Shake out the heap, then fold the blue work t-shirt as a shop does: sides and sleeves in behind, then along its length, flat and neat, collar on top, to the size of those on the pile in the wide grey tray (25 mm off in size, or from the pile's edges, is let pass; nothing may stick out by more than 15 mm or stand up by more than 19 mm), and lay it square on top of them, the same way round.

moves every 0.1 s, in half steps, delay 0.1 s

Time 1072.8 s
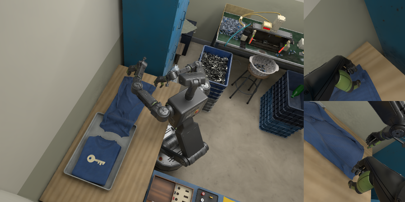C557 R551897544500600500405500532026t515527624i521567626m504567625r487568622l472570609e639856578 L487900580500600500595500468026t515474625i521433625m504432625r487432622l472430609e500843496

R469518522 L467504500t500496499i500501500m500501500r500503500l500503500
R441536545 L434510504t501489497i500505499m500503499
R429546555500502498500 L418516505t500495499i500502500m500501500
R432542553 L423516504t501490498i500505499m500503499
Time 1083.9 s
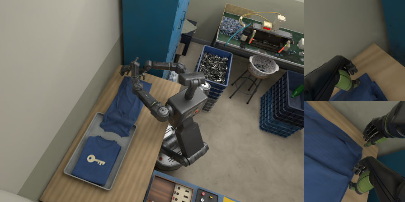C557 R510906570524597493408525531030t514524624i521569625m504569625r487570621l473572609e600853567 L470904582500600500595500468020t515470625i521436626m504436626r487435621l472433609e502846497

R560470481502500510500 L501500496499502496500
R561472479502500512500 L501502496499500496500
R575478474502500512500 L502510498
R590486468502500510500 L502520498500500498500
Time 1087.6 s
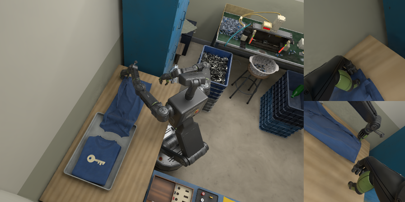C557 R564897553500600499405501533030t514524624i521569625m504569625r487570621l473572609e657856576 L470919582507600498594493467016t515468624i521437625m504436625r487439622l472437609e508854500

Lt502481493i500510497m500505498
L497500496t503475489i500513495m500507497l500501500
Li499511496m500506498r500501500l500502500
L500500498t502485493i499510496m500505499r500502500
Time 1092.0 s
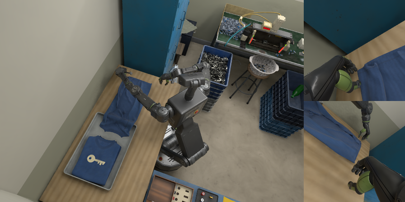C557 R564897553500600499405501533030t514524624i521569625m504569625r487570621l473572609e657857576 L467913580500600500484500401029t515475625i521432625m504431625r487431622l473430609e501854495

hold
hold
L501506496e512498508
L503514495e524498518
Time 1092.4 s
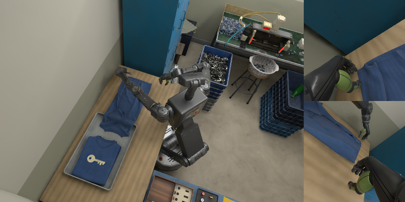C557 R564897553501600499405501533030t514524624i521569625m504569625r487570621l473572609e657857576 L467914580500600500484500401029t515475625i521432625m504431625r487431622l473430609e502853496

L505516495e519502515
L505514493e507504505
L501508494
hold
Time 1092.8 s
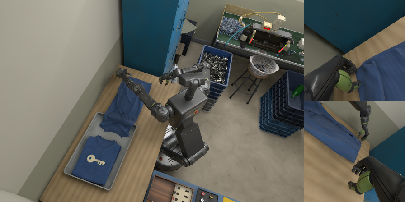C557 R564897553500600499405501533030t514524624i521569625m504569625r487570621l473572609e657857576 L467917580500600500484500401029t515475625i521432625m504431625r487431622l473430609e504854498

L501498496
hold
hold
hold
L503498493
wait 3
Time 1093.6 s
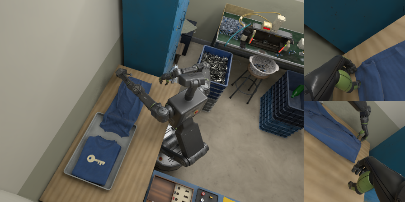C557 R564897553500600499405501533030t514524624i521569625m504569625r487570621l473572609e657857576 L467917580500600500484500401029t515475625i521432625m504431625r487431622l473430609e504854497

L500494498499498506500e473514474
L502496498500498512500
L505500495499500514500
L504498499499500516500
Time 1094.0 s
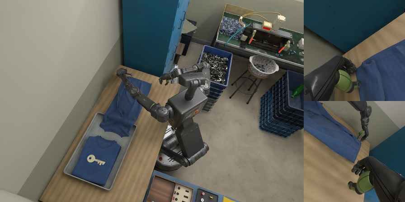C557 R564897553501600499405501533030t514524624i521569625m504569625r487570621l473572609e657857576 L467917580492600499485497401029t515475625i521432625m504431625r487431622l473430609e497858490

L504496501501500514500
L504498499501500508500
hold
hold
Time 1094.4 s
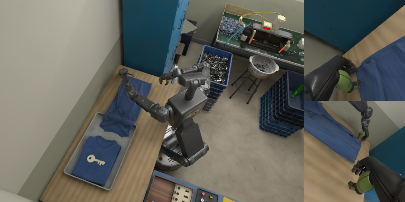C557 R564897553500600499405501533030t514524624i521569625m504569625r487570621l473572609e657857576 L467917580486599499485496401029t515475625i521432625m504431625r487431622l473430609e495858488

hold
L501500496
L502502498498500500500
L500502498
L502500498498500500500
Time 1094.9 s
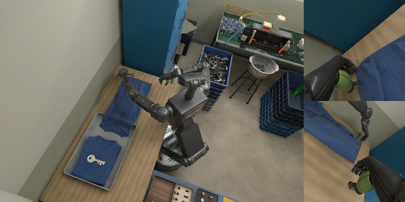C557 R564897553501600499405501533030t514524624i521569625m504569625r487570621l473572609e657857576 L467918580486599498485496401029t515475625i521432625m504431625r487431622l473430609e496858489

L501502496
L502504498
L501504496
L501506496
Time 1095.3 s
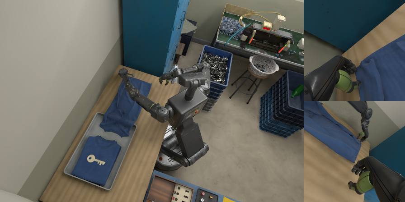C557 R564897553500600499405501533030t514524624i521569625m504569625r487570621l473572609e657857576 L467919580486599497485495401029t515475625i521432625m504431625r487431622l473430609e497858490

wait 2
Li500499501
Lt500498500i500498501r500503500l500502500
L499506494t500493498i500501500m500502499r500505500l500505500
Lt501487497i500504499m500504499r500505500
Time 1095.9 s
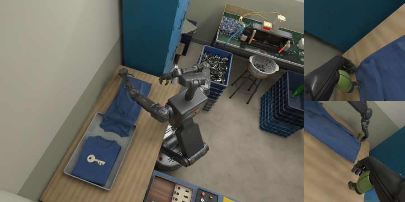C557 R564897553500600499405501533030t514524624i521569625m504569625r487570621l473572609e657857576 L467919580486599498485496401027t515474625i521433625m504431625r487433622l473431609e497858490

Lt501486497i500505499m500504499
L499504494t501489497i500506499m500503499r500502500
Lt501488496i500507498m500504499r500502500l500502500
L501504494t501490496i500507498m500504499r500503500l500503500
